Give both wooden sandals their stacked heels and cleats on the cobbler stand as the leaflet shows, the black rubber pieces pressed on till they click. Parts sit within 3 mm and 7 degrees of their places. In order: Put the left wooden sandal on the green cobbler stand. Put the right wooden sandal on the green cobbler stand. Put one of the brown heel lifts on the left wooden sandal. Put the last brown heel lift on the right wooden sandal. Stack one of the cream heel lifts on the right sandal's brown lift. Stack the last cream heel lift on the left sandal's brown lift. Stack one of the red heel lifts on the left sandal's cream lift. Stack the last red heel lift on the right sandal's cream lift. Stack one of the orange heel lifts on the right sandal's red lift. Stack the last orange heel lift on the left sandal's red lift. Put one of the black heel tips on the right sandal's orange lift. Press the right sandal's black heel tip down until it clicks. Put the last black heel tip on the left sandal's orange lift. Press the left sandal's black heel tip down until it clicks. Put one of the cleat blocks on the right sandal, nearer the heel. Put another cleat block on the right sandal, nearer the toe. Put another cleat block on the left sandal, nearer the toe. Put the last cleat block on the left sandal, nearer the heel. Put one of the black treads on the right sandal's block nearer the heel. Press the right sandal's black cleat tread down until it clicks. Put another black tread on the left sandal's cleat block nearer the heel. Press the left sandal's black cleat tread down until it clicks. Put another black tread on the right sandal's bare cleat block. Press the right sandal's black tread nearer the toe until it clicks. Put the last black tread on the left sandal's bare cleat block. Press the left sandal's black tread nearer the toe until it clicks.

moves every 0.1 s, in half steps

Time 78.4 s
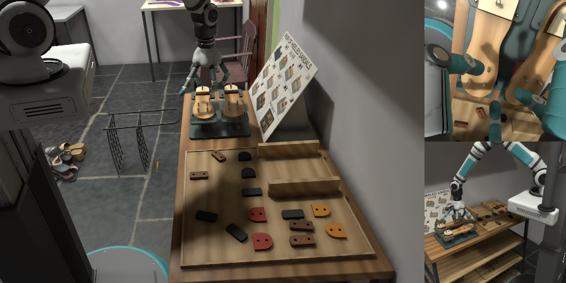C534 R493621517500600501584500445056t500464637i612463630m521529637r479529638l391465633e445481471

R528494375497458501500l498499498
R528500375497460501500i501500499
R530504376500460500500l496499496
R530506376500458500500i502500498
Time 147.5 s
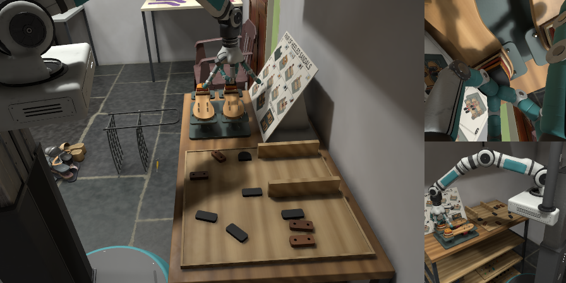C534 R514630548501600501490499599000t500492628i605466636m507505628r494506628l396466637e455512485

Ri497501503m496500500l503501502
Ri498500501l502501501
Rt500502500m495499500
R496524491i498501501r504498500
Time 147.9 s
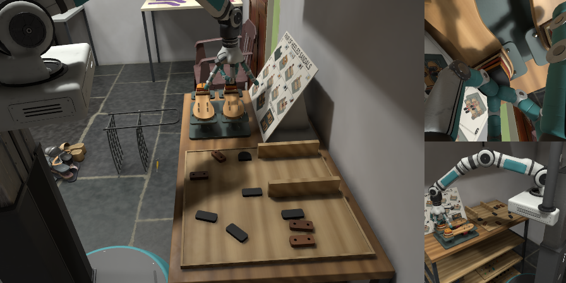C534 R514630548501600501490499599000t500493627i600467640m507505627r494506628l403468642e455513485

R496510491i496502503l497499498
R496496488i495502503
R495482476
R494470459500502500500i499500500m496499499r503498499l496499497
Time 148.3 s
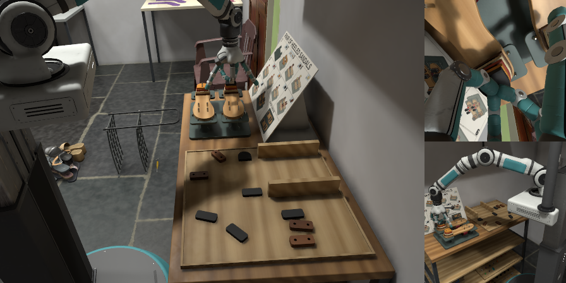C534 R514629546500600500490500600000t500493629i595469643m507505629r494506630l403468642e455510484

R494468431500504500500t500495501i505498497m500504500r500503500l493498495
R493476403500504500500t500486503i512496492m507514503r494511502l492498494
R495486383500506500500t500478504i512496491m510519503r491516502l488496491
R496494374500506500500t500480503i509497493r489517502l490496492
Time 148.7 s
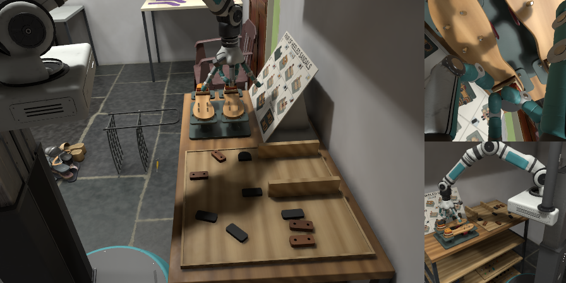C534 R513624531500600501493500600015t500484631i603467638m510512631r491511631l400468640e454495475

R498502371499506502500i507498494m507511501l492497493
R501506370499506502500i506498495l496499497
R505512370497506501500t500499500r498503501l496499497
R507516371498506499500
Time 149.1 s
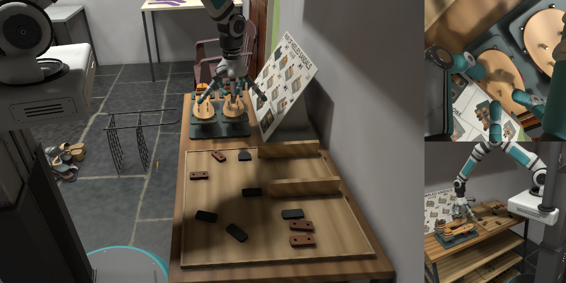C534 R513626500500600500498500600047t500468633i612464630m519526633r482525632l391465633e457486463

R510524373500506500500l496499496
R514532375500506500500
R518544380498506499500l496499496
R520554388498506499500
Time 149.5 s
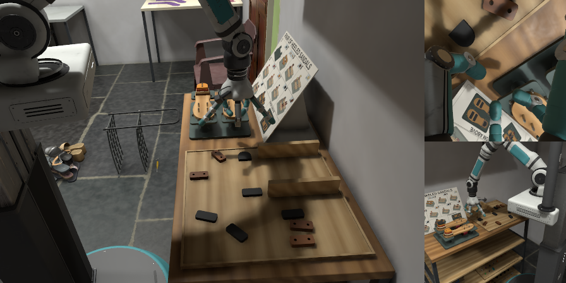C534 R515633474500600501502499600048t500468633i613463629m519526633r482526633l390465632e463486451

R521566410
R519570432498504499500
R514562462
R506544482
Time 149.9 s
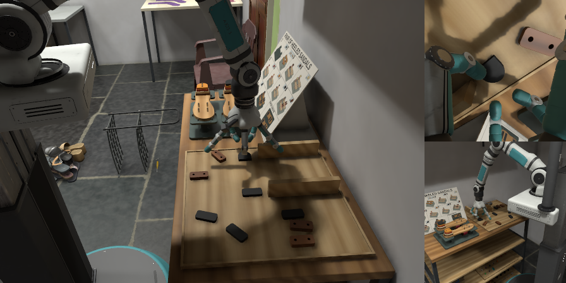C534 R519647459500600500505500600048t500468633i613463629m519526633r482526633l390464631e471496445

R501522494500500500500
hold
hold
R498498499
R498502499
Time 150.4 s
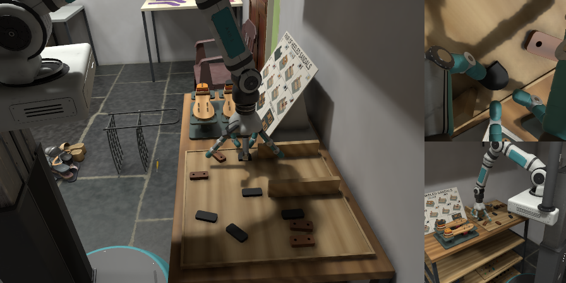C534 R520650459500600500505500600048t500468633i613463629m519526633r482526633l390464631e473498445

R498514499
R500526500t500501500m499498500r501498500l498499498
R500526500t500504500m497496500r503496500
R498522499r503496500
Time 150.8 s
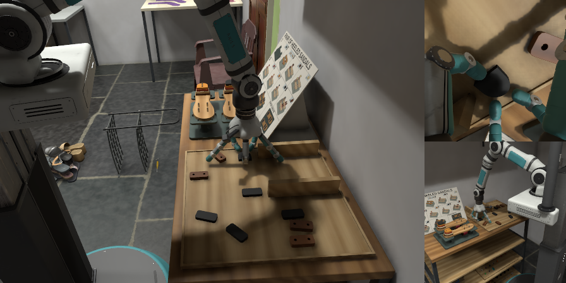C534 R520655459499600500505500600045t500469633i613463629m518525633r483524633l390464631e474502446

R499510497m497496500r503496500
Rm497496500r503496500
Rt500502500m497496500r503496500
Rt500503499m499499499r500499499
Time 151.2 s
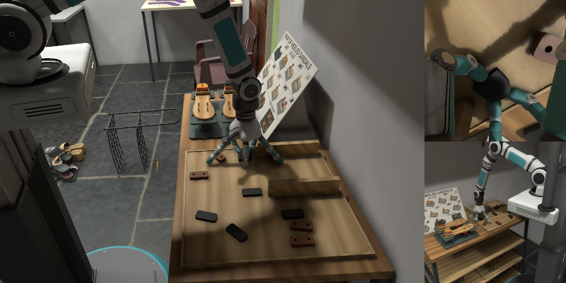C534 R520656459500600500505500600037t500472633i613463629m515521633r485520633l389464631e475503446

Rt500506497i497501503m499499498r501498498l501500501
Ri494502505l504501503
R498492499t500505498i494502506m499497498l506502505
R498482499i494502505l506502505
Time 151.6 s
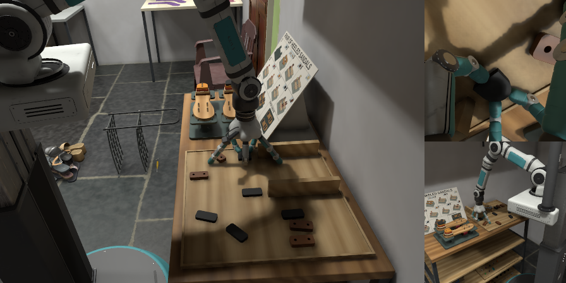C534 R520656459500600500505500600036t500474632i607465634m516522632r485521632l394465635e475503446

R498474499i494502505r502497498l506502505
R499470497i494502505m498497498l505502504
R499480497l502501502
Ri499500501
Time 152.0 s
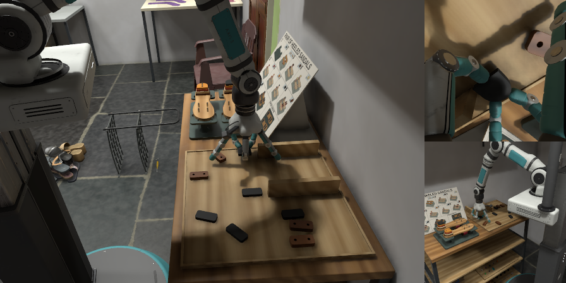C534 R520651459500600500505500600036t500474633i602467639m516521632r485521632l398467639e473499445

R498498499
hold
R498494499
R498482499
R498464503
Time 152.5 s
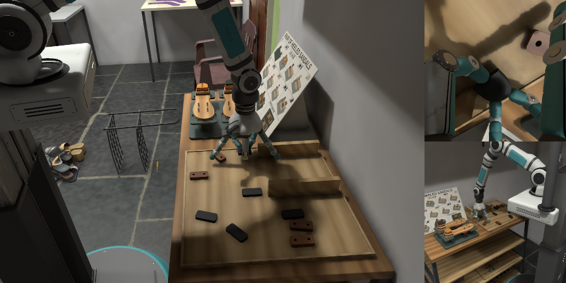C534 R519651459500600500505500600036t500474633i601467639m516521632r485521632l399467639e473498445

R491444518
R483428536
R472426563
R463434585
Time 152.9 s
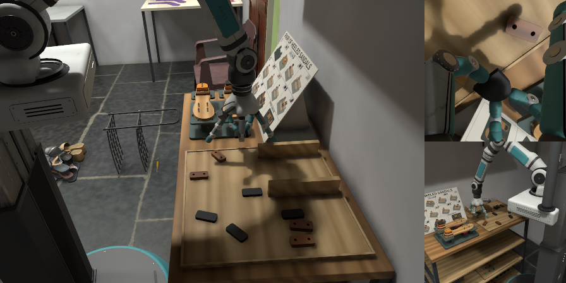C534 R516636467500600500505500600036t500474633i601467639m515521632r485521632l399467640e465487448

R458446598
R455458603
R455466606
R454472608
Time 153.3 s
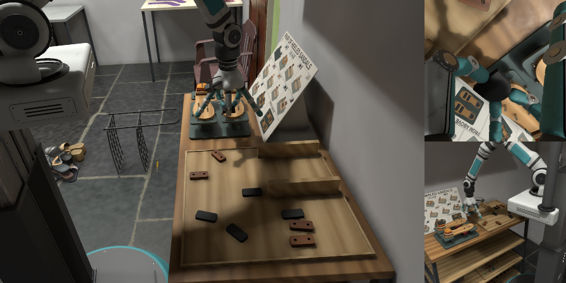C534 R509628487500600500505500600036t500474633i601467639m515521632r485521632l399467640e456482458

R454480608
R453484610502498501500
R453488610
R453492610
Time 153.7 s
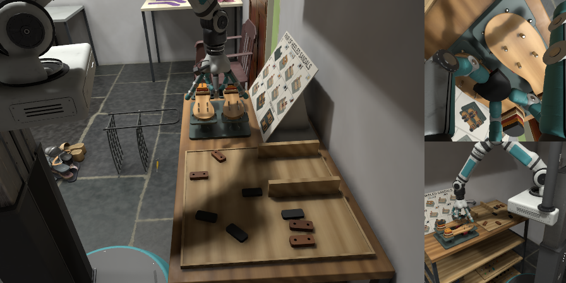C534 R498624514500600500504500600036t500474633i601467639m515521632r485521632l399467640e449483470

R453498610
R454502608
R458508598
R463512585
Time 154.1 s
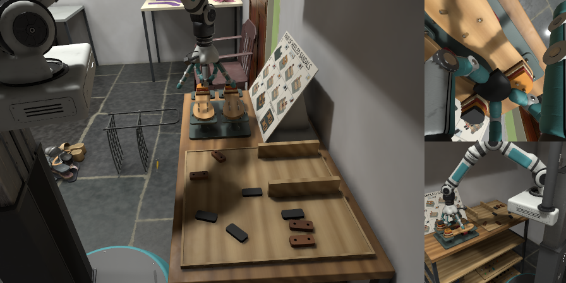C534 R490624535500600500504500600036t500474633i601467639m515521632r485521632l399467640e444490481

R472516558
R483516532
R493510512
hold
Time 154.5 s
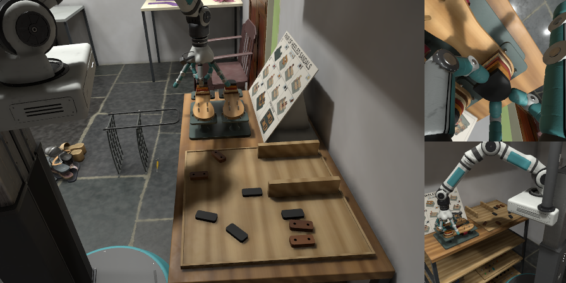C534 R486628546500600500504500600036t500474633i601467639m515521632r485521632l399467640e442495486

hold
hold
R498504499m498498499r502498499
R498508499
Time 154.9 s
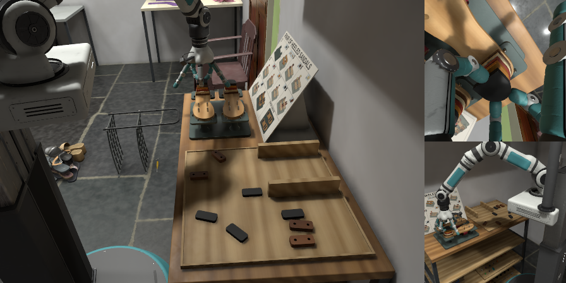C534 R485629547500600500504500600037t500474633i601467639m515522632r485521632l399467640e442495486

R498512496
R499510497
hold
hold
hold
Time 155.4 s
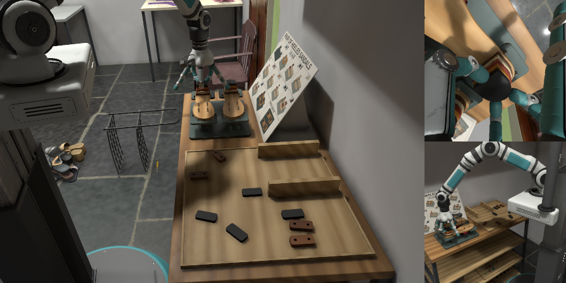C534 R486631547500600500504500600037t500474633i601467639m515522633r485521633l399467640e443497487

Rt500503498
Rt500501500m499499500r501499500l499500500
Rt500499500i501500500m500501500r500501500
hold
Rt500499500m501501500r499501500
Rt500499500m501501500r499501500l501500501
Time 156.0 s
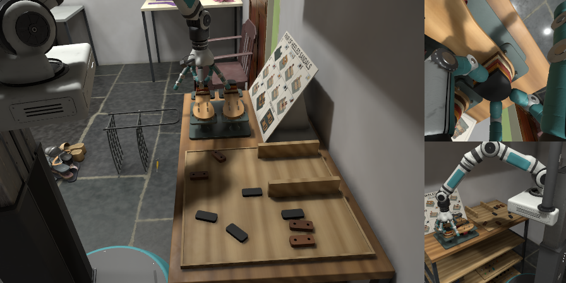C534 R486631547500600500504500600040t500472633i601467639m516523633r485523633l399467639e443497487

Rt500497500i499500501m502503500r498503500
Rt500495500i500500501m502503500r498503500l501500501
Rt500497500i502499498r498503500l497499498
Ri506498495r498501500l493498495
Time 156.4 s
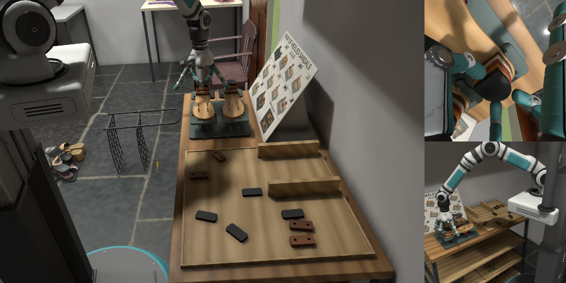C534 R486631547500600500504500600047t500468633i601467639m518526633r483526633l398467639e443497487

Ri508497493l492497493
Ri508497494l492497493
Ri506498495l493498494
hold
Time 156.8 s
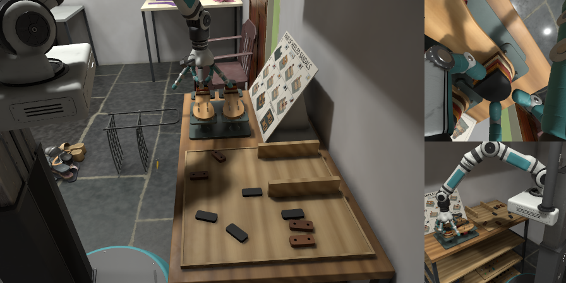C534 R486631547500600500504500600047t500468633i608465634m518526633r482526633l389464631e443497487

Ri505498495
R498496496l499500499
R498492496
R498482499i502500498
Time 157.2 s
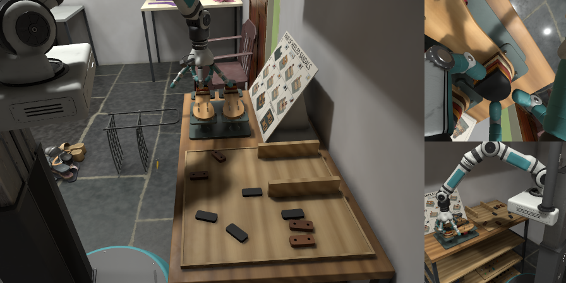C534 R485630546500600500504500600047t500468633i612463630m518526633r482526633l389464631e443496486

R498476499l498499498
R499482497
Rl498499498
hold
Rt500501500m500499500r501498500
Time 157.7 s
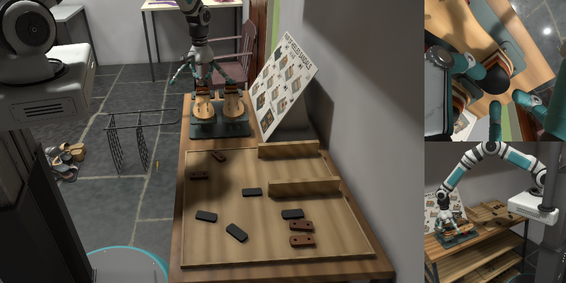C534 R486628547500600500504500600047t500468633i613464629m518526633r482526633l387463629e442495486

Rt500505500m498496500r503495500
Rt500508500m496493500r505493500
Rt500510500m494491500r507491500
Rt500508500m493490500r507491500
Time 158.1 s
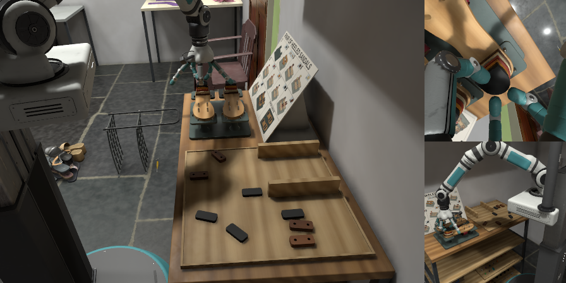C534 R486628546500600500504500600029t500477633i613464629m514519633r487518633l387463629e442495486

Rt500509499m493490499r507491499
Rt500505499m496495499r503495499
Rt500505499m497496499r502497499
Rt500501500m500499500
Rt500502498i499500502m498497498r502497498l501500501
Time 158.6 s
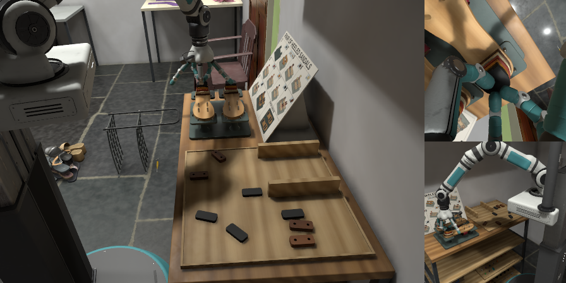C534 R486628546500600500504500600013t500485632i613464629m509511633r492511632l387463629e442495486

Rt500501500i501500500m499499500r501499500l501500500
Ri500500501m499499500
Rt500503498i496501503m498498498r502498498l501501501
Rt500500501i499500500m500500501r500500501l497499497
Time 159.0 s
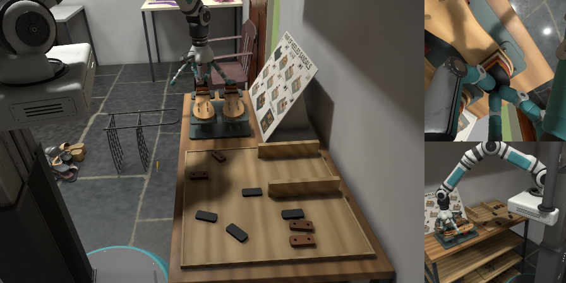C534 R486628546500600500504500600008t500487631i610464631m507510632r493509631l391465633e442495486

Rt500500501m499500500r501500500
R497504498t500502499i500500501m498498498r502498498l498499498
R497510498t500502500i502499499m499499500r501499500l497499497
R497512498t500502499i501500500m499499499r501499499
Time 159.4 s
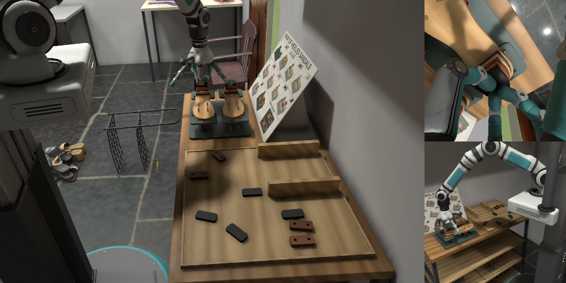C534 R485629547500600500504500600006t500488631i612463630m507508631r493508631l390464632e442495486

R499512497t500504497i496501504m497496497r503497497l500500499
R498518496t500505497i494502506m496496497r504496497l504501503
R499522495i493502506l506502505
R497524493i492503506l505502504
